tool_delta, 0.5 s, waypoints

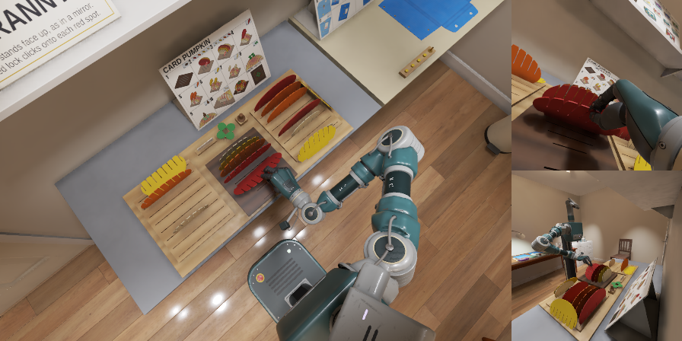R 47 954 258, -50 73 47, -42 -68 61, 0, tips 15 39 124, 23 50 126, 6 52 125, -10 43 55, -22 42 51. Base. Camera 1082, 1 96 28, 100 -1 0

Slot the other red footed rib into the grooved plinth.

R505523519524487502500t502514495i498491497m500494497r500500500l501499501
